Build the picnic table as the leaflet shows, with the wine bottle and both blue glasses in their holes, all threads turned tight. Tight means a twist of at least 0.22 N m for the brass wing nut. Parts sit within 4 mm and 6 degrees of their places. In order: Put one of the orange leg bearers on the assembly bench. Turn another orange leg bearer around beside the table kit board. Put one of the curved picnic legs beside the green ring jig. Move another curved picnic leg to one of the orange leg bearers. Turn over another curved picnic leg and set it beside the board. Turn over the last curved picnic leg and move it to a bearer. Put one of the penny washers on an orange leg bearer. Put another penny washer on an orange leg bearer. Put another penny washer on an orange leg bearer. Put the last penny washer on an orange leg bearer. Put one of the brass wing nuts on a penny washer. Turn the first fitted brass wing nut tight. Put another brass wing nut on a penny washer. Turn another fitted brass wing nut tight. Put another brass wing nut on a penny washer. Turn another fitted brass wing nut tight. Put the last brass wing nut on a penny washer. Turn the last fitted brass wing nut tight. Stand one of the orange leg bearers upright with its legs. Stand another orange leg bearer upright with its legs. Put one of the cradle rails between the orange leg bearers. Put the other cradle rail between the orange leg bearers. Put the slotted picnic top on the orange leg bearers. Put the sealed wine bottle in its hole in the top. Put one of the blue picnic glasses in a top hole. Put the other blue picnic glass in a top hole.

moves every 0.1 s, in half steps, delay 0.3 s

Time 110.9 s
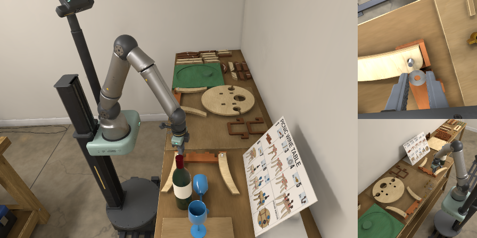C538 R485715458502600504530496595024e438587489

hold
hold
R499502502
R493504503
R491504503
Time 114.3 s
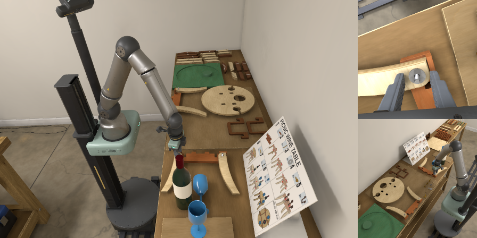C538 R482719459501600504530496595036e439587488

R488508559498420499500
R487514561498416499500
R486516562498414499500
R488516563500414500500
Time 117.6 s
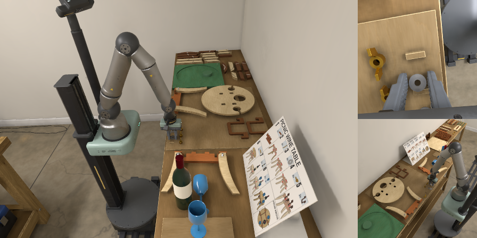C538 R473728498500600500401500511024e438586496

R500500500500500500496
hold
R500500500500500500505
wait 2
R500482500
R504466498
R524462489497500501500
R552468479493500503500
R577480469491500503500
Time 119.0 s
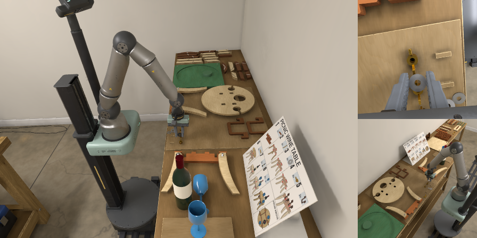C538 R486720493498600495401499511024e436585496

R600496459488500504500
R599494457488500504500
R597494453487500501500
R588496440487500501500
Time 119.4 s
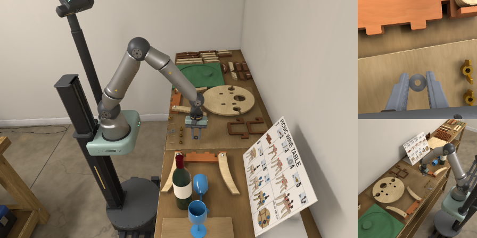C538 R509719484494599486401496511024e449593497

R575496424488500504500
R560496410488498504500
R547496412490498501500
R525496442494500501500
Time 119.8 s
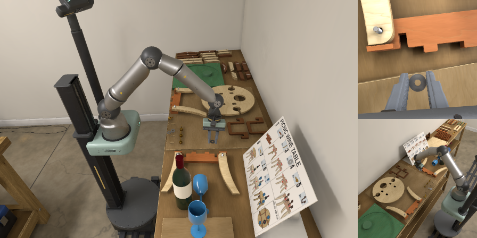C538 R529718472491597477401494512024e462603496

R509498479
hold
hold
hold
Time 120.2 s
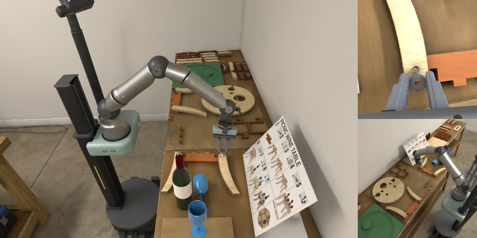C538 R537717457489595472401492512024e469612490

R499500497
R498500492
R499500487
R499500487
R499502490498500499500
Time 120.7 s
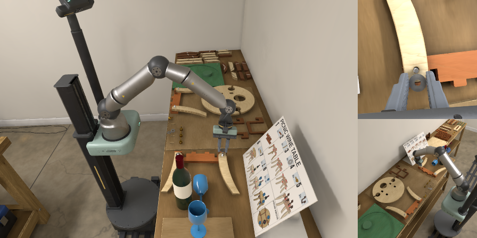C538 R538717457489595471401493512024e469612490

R499502490
R500502493
R500502496
R500504500
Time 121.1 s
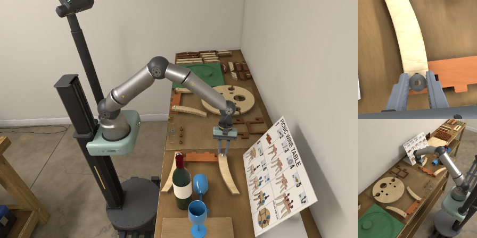C538 R537717454490595471401493512024e469612489

R500508500
R500510500
R500508500
R500506500
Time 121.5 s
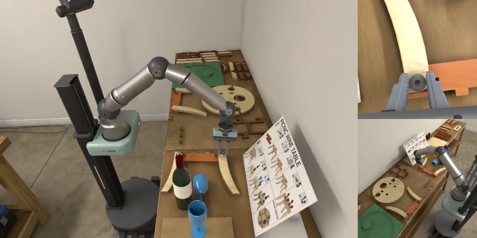C538 R537717453490595471401493512024e469613488

R500506500
hold
R499502502
hold
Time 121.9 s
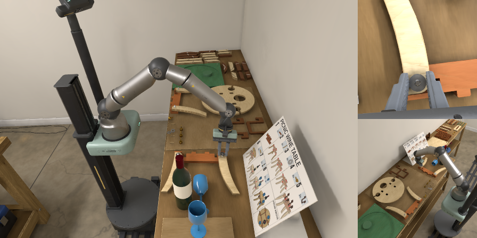C538 R537719453490595471401493512024e470613488

R500500500
R500500500500500500512
hold
hold
hold
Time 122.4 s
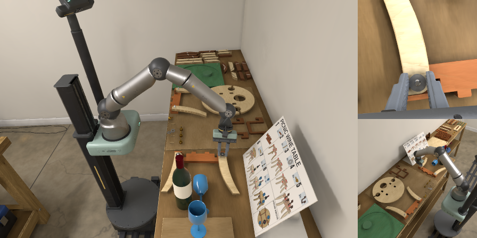C538 R537720453490595471401493512024e470614488

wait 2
R503480507
R501462513502498501500
R480462520503484502500
R454474527507468504500
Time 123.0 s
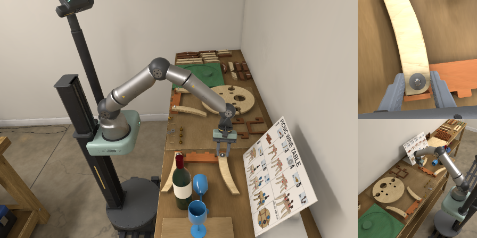C538 R537720453490595471401493512036e470614488

R427490532509452508500
R411506535511440509500
R404512538512436510500
R402512537512436510500
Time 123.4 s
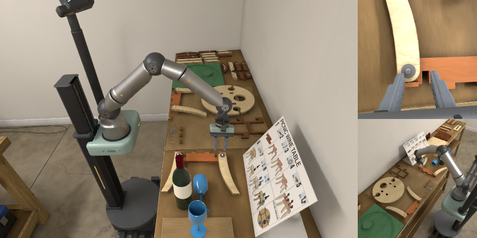C538 R534713457491595472400492503036e464606489

R402512537513436509500
R401512539513436509500
R400512538511436509500
R402514537511436509500
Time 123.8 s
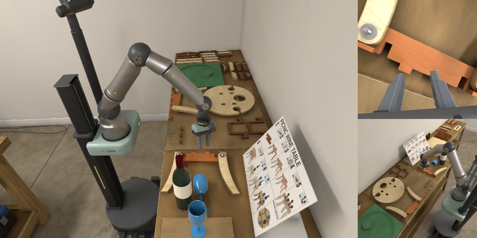C538 R512715465497597477413486452036e450594487

R401512539512436510500
R404512543512436510500
R416512557512436508500
R432512575512436508500
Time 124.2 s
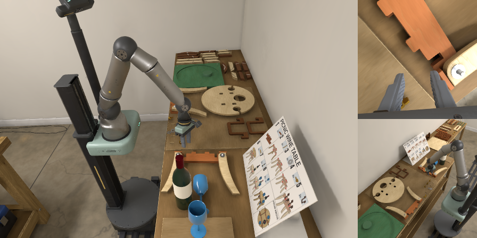C538 R490717474500599485448487416036e436586485

R458512592511442505500
R480510601509450501500e509504501
R491508606507454500500e520508499
R493508600507458500500e527510498
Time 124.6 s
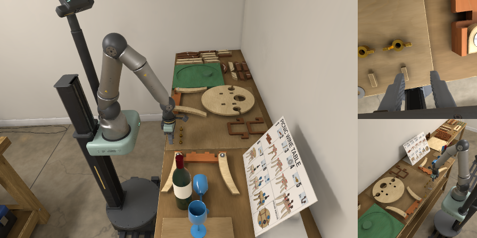C538 R473720484499600493489493401036e428583486

R498506563504474500500
R500502519
hold
hold
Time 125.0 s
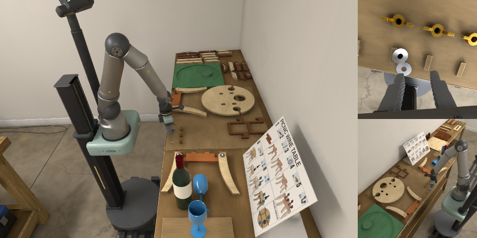C538 R467722509500600499531499405036e431584487

hold
hold
R501520503501500498497
R501536503501500498497
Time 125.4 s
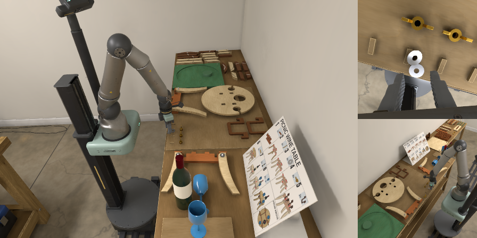C538 R467722511500600500535500406036e432584487

R501532503
R500518500
R500508500
hold
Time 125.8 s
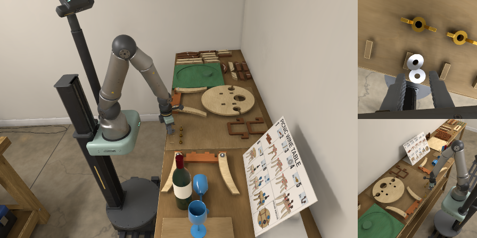C538 R467726512500600500535500406033e436586487

R500502500
hold
R500502500500500500496
hold
R500502500500500500496
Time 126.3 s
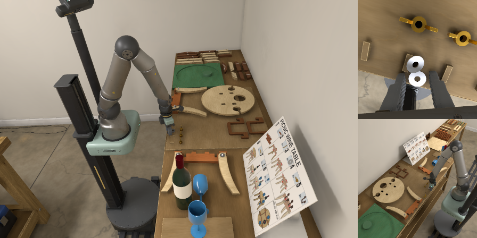C538 R467729512500600500535500406033e439587488

hold
R500502500500500500496
hold
R500502500500502500496
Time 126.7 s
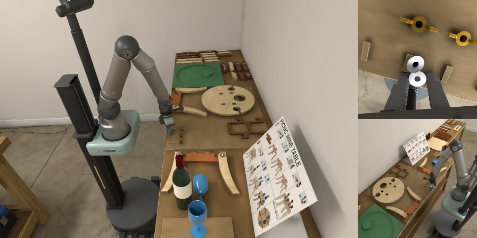C538 R467729512500600500535500406025e439587488

hold
R500502500500500500496
hold
hold
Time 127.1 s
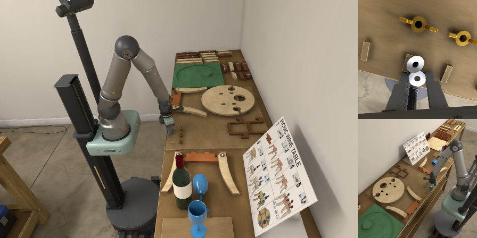C538 R467729512500600500534500406023e439587488

R500484500
R502468504
R509460523
R519462545501500503500
R517470570
R511480590501500503500
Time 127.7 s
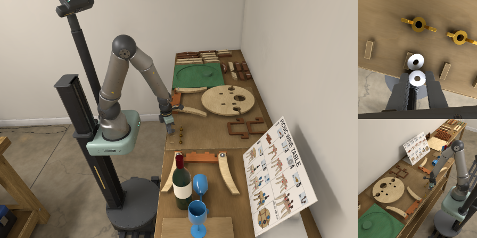C538 R468725512501600500534500406023e435585487

R509484601501500503500
R509484601
R507484600502500501500
R507486600501500503500
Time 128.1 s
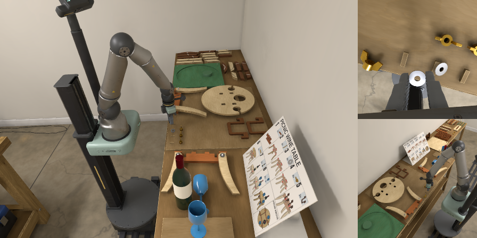C538 R471718527499600500534500406023e435585491

R508484598501500503500
R508486591501500503500
R504492557502500501500
R503498518
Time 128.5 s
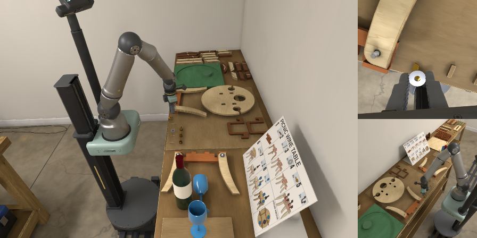C538 R472715549497600500534501406023e441588500

hold
hold
R500500500
R503502502
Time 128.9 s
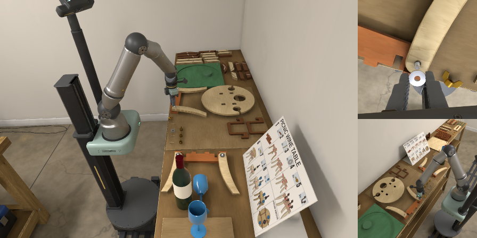C538 R473713562496600500534502406023e446590505

R508504503
R511506502
R511504502
R509504504
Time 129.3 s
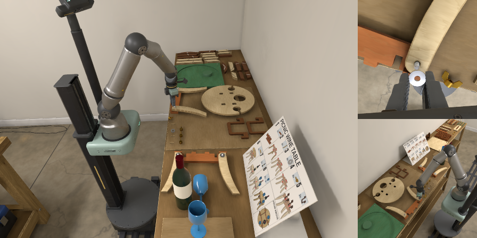C538 R474713562496600501534502406023e446590505

R508506503
hold
R500506500
R500508500
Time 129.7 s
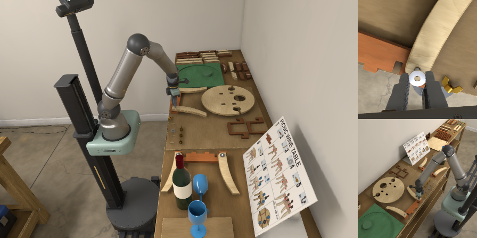C538 R476714563496600501534502406023e448592505

R500510500
R500508500
R498508499
R500508500
